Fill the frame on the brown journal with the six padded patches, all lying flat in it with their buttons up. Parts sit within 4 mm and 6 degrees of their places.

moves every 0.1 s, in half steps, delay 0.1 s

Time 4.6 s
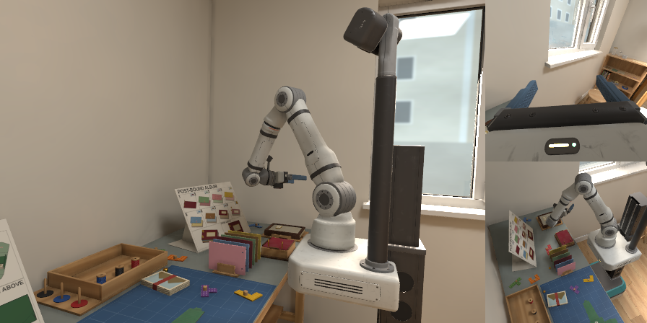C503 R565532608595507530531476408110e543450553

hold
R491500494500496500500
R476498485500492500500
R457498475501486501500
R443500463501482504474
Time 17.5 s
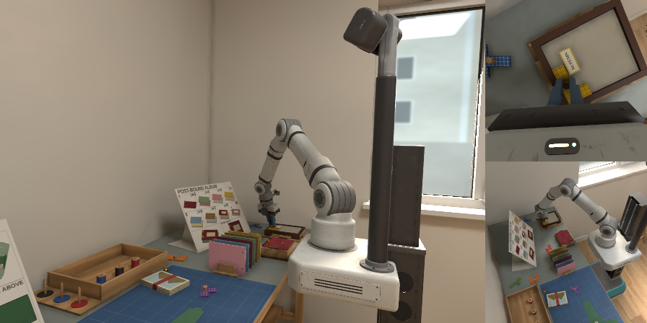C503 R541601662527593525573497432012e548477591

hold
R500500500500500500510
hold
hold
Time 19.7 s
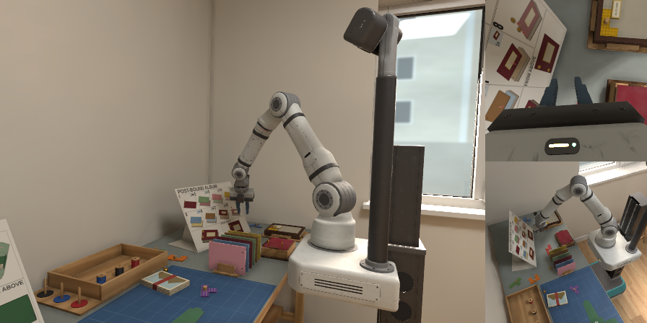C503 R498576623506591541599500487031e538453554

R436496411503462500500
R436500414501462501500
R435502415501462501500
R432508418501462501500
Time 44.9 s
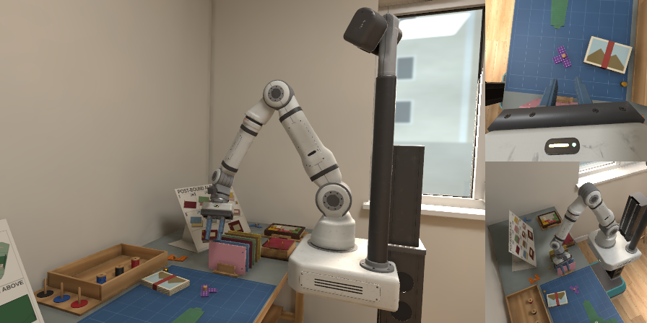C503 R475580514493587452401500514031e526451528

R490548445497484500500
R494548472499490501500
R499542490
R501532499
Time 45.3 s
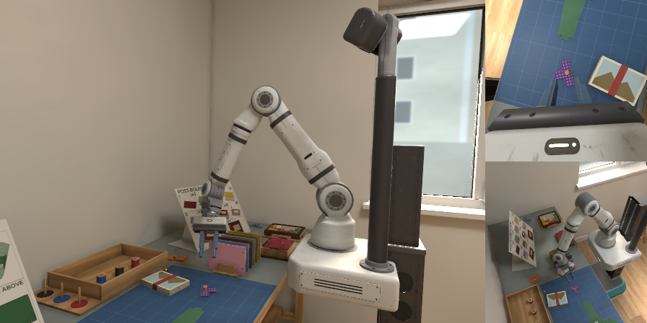C503 R473590504499587450400500502031e516458526

R500520500
R500510500
hold
hold
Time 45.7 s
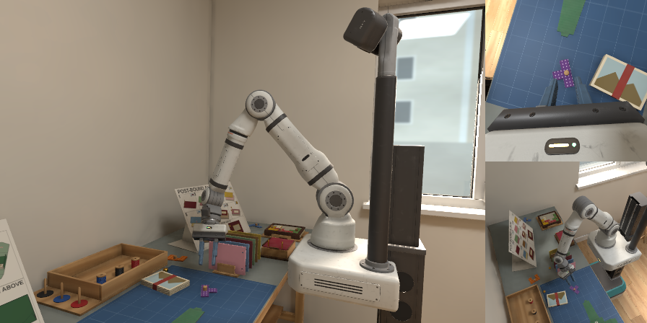C503 R473594504499587450400500503031e514459526

hold
R500514492
R500532483
R498548476
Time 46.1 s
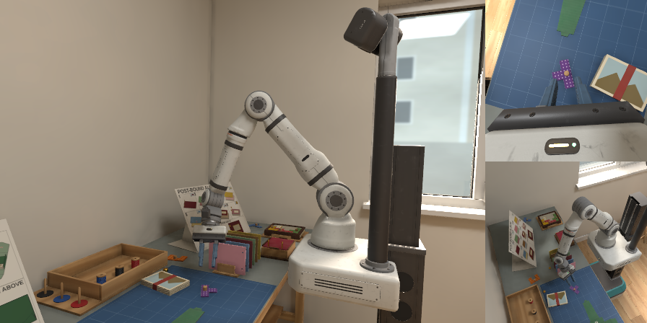C503 R473597502499587450400500503031e511462526

R498554470
R498548473
R500536480
R500524489
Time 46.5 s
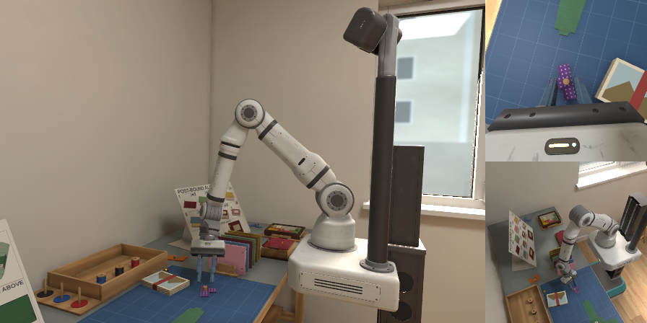C503 R472607497499587450400500503031e504469523

R501514493
hold
hold
R500500500
hold
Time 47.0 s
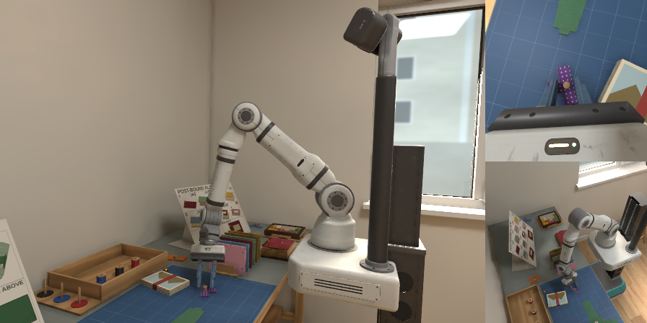C503 R473609496499587450400500503031e502470523

R500500500500500500469
R500498500
hold
hold
hold
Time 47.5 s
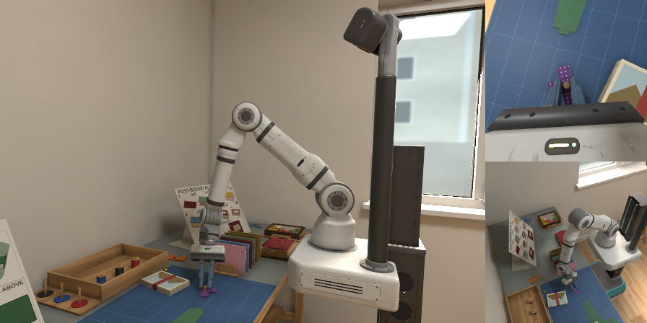C503 R473609496499587450400500503013e503470523

hold
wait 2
R500478500
R501454501
R504430507500504500500
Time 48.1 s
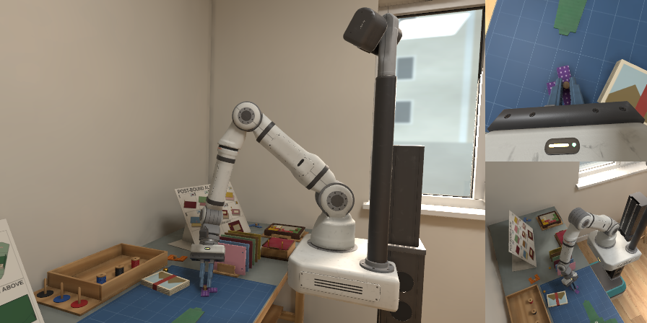C503 R472606496498587450400500503012e506466522

R506414517500510500500
R510402538500520500500
R517400559499530499500
R522412575499540499500
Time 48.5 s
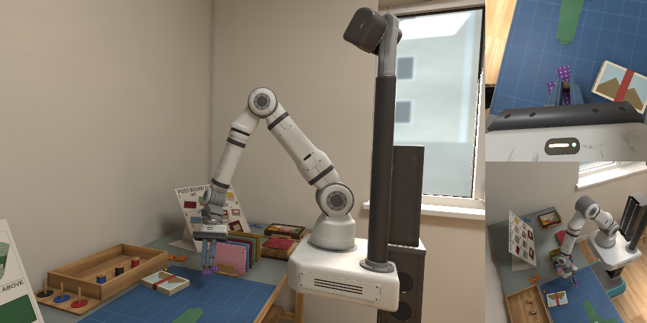C503 R474587502493587451401499514012e524452525

R523428582500546500500
R523444582501548499500
R522456578501550499500
R520466576500550500500
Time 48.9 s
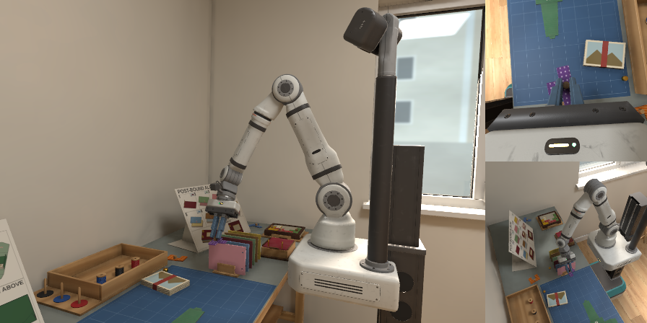C503 R479572519477587456412500547012e543443528

R520470576500550500500
R520474576500550500500
R520478573500550500500
R522480575501550499500
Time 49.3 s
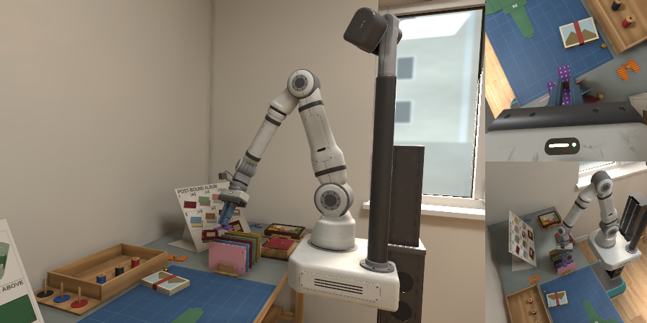C503 R484566536461586467436500576012e555440528

R522484578501550499500
R522488578501550501500
R523492576501550501500
R524494578500550500500
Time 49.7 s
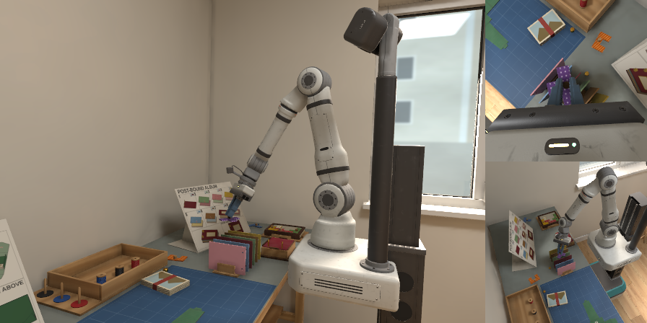C503 R488562553452586484469500595012e562438527

R524496578500550500500
R526498579501550499500
R527498578501550499500
R530498578500550500500
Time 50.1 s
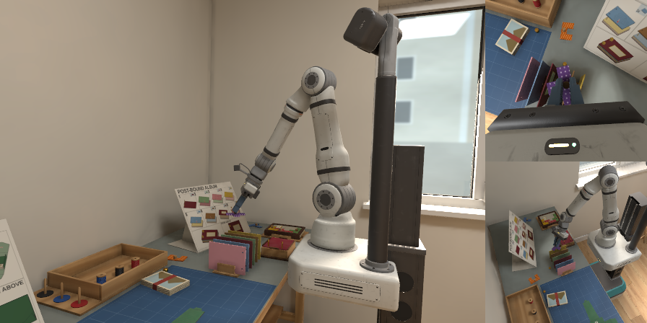C503 R494562570449586503506500600012e564438528

R531502579501550501500
R531504579503550500500
R531506579501550499500
R534506579500550500500
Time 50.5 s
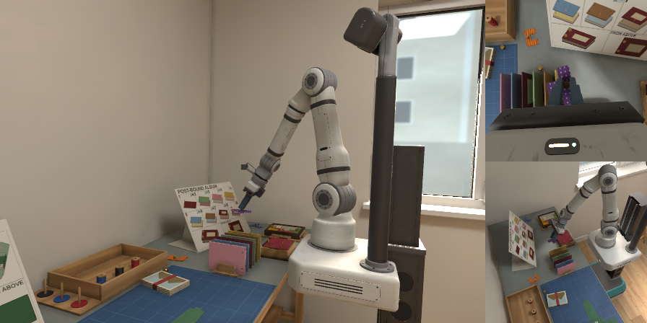C503 R501562587454586522543500590012e564438531

R537508579500550500500
R540512579501550499500
R543514579501550499500
R543514579500550500500
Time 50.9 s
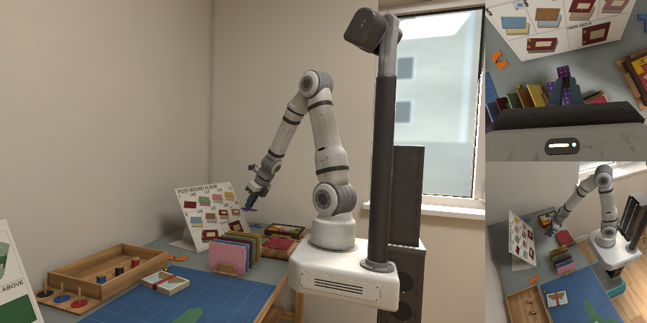C503 R509564604465586537573500568012e562440538

R546516579500550500500
R548520576501550499500
R551520576501550499500
R554522573500550500500
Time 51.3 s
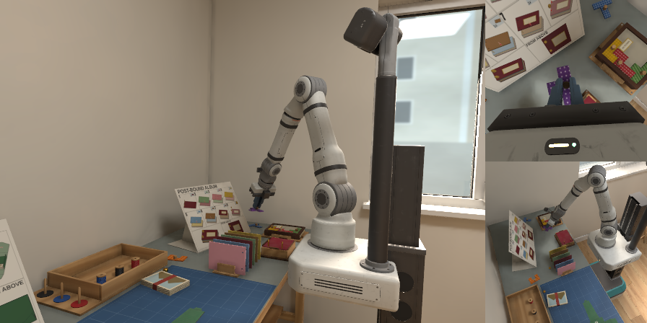C503 R520568621481586548593500536012e558443548

R557524573499550499500
R560526570499550499500
R563528570500550500500
R570532572500550500500
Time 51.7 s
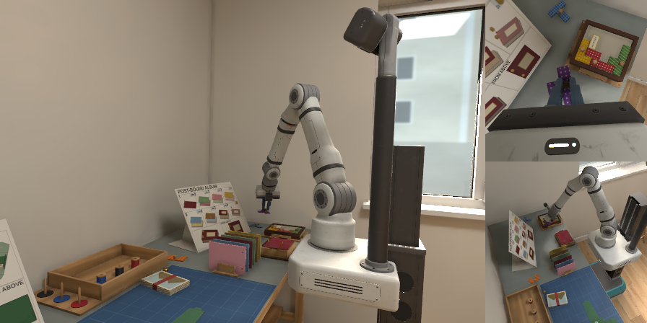C503 R532574637500586550600500499012e556449560

R578538575500550500500
R587544575500546500500
R589548569500540500500
R579550559501530499500
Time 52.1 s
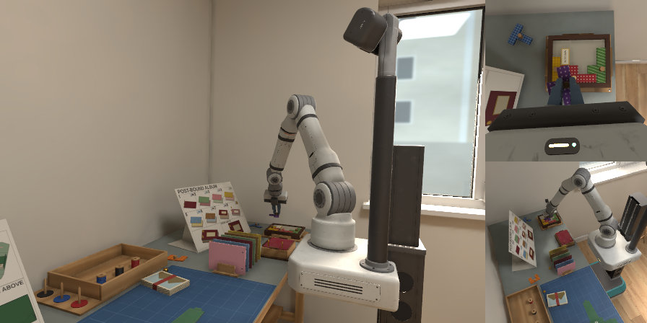C503 R550583653517587546593501464012e558459575

R564548546501522499500
R538546530500512500500
R517542514500504500500
R504532504
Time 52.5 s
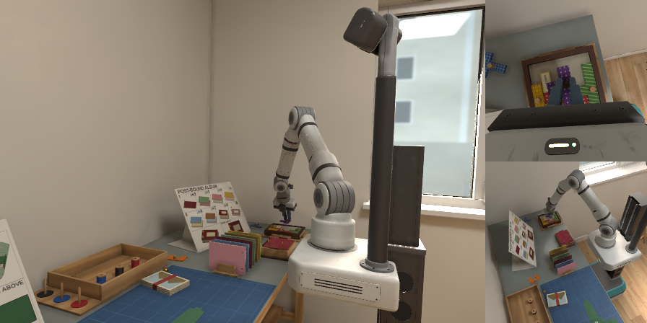C503 R562594661524587543587500451012e560467585

R500522500
hold
hold
R499500499
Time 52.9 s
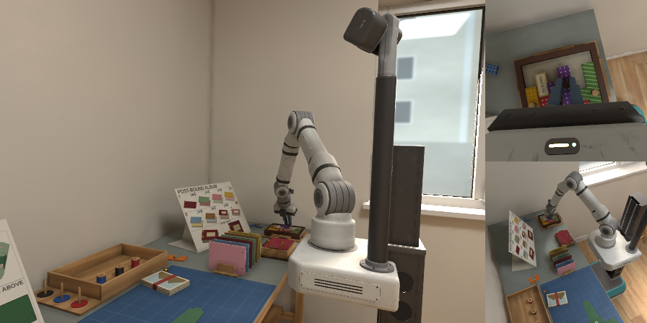C503 R562597662524587544587500451012e560469587

hold
hold
R500502500500502500500
R501504501
R501508501
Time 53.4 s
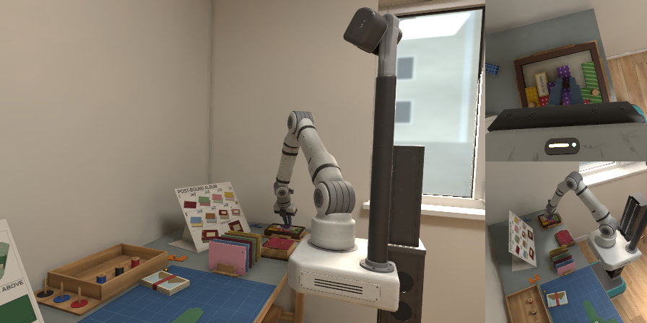C503 R562598662524587544587500450012e560469587

R500510500
R500508500
R500506500
R500506497
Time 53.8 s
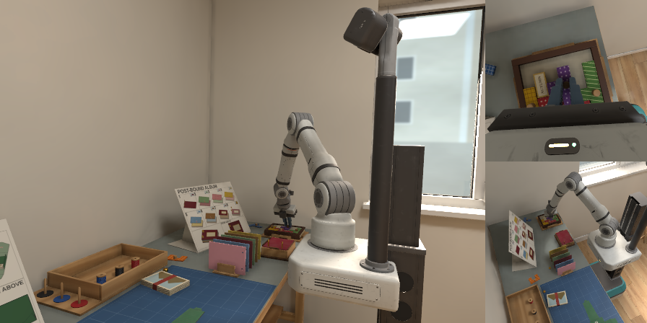C503 R562600662525587544587500450012e560470588

R500506497
R499504499
R500504500
hold
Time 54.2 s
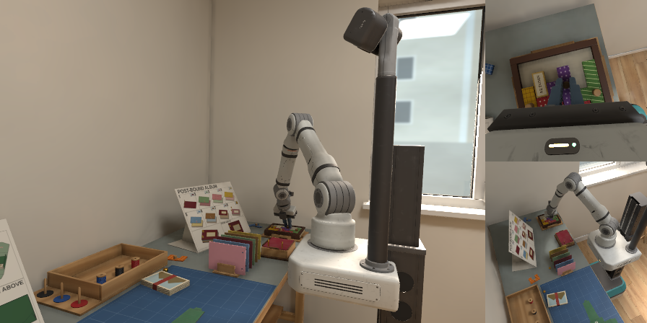C503 R562601661525587544587500450012e559471589

hold
R500502500500500500510
hold
hold
hold
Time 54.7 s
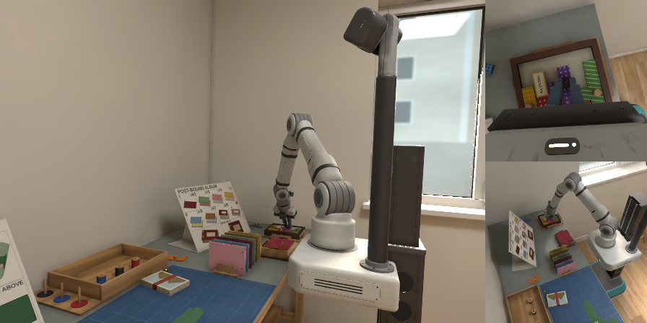C503 R562601661525587544587500450022e559471589

hold
hold
R500482500
R499462501500498500500
R489452509500492500500
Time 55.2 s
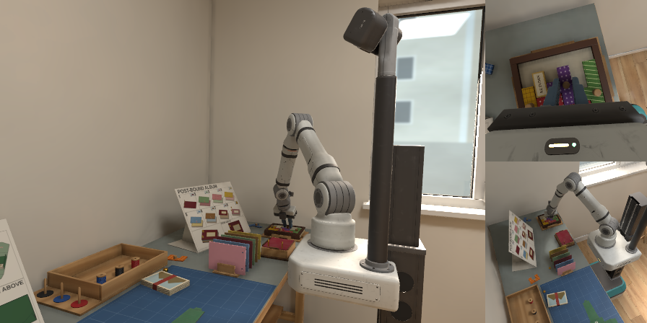C503 R561599662524587544587500451022e560469587

R479454518501484499503
R470468527501474499500
R468484527501466499506
R469492526503462500500
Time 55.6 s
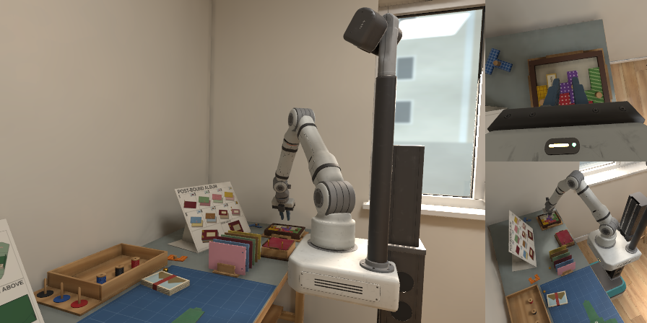C503 R557591666518586547593500464028e560466584

R470496524503462500503
R470498524504464499500
R470502524504464499500
R470504524503464500500
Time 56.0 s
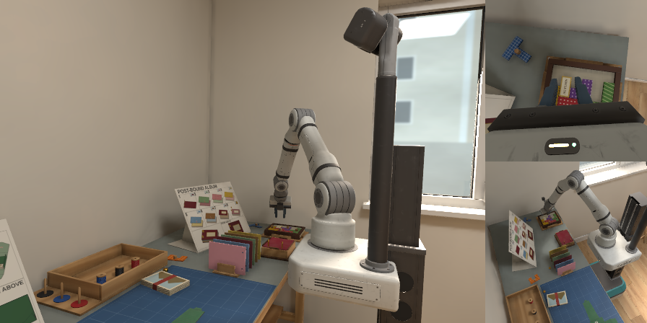C503 R550590671505585553600500491031e561467585

R472502526501462501500
R472502526501462501500
R473504527503464500500
R473506530501464501500
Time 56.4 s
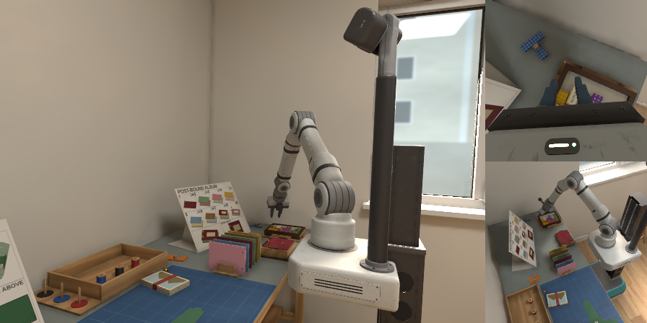C503 R544591676490584553598500520031e562470589

R475504531500464500500
R476504530499462499500
R476504530500462500500
R476506530499462501500
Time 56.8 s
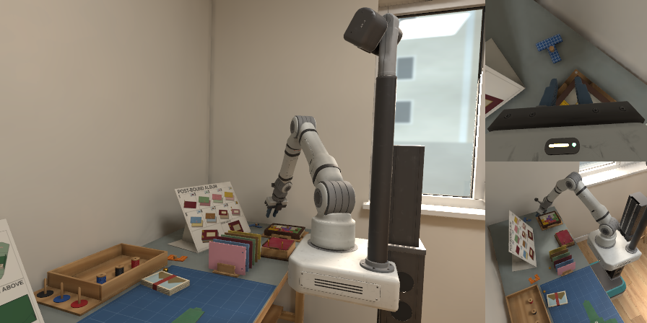C503 R538592683475584549589499546031e564475594

R478504531500464500500
R478504528500468500500
R476504527500474500500
R477504526500480500500
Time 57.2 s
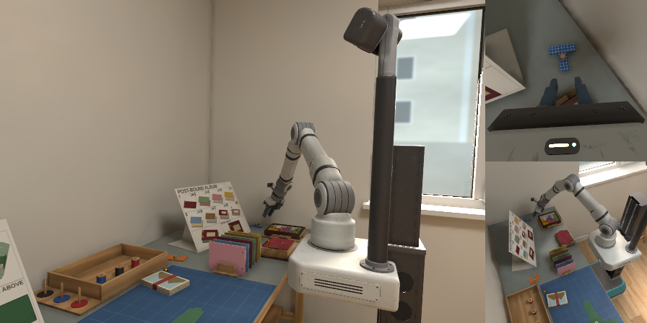C503 R533594689464584540574500567031e565482599

R479506524501484501500
R480504520501490501500
R486502514500494500500
R493500507
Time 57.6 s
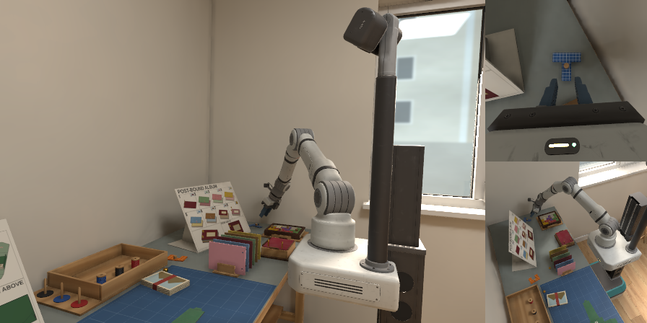C503 R528595694460584536567500574031e564488601

hold
hold
hold
R492512509
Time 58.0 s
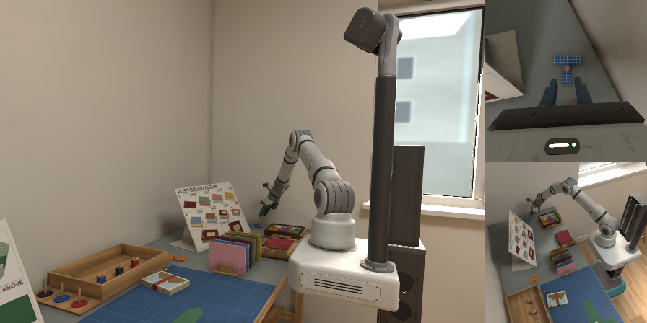C503 R528595695459584536566500575031e564488602

R482528518
R473544527
R470550530
R473544524
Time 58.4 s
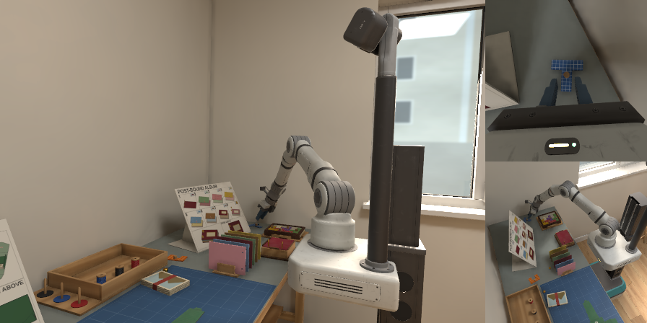C503 R523603700459584536566500575031e561498606

R480532517
R489518511
R493512507
R497506503
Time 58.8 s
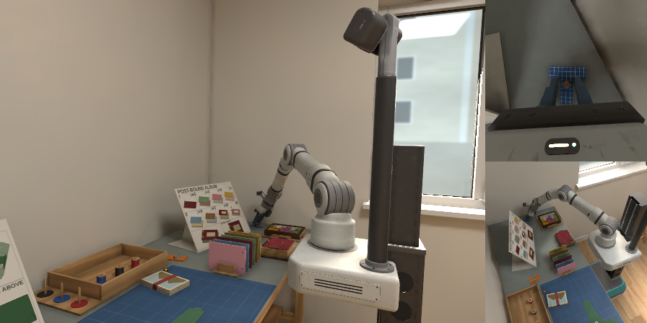C503 R520608703459584536566500575031e559504608

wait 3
R500500500
R500500500500500500469
hold
hold
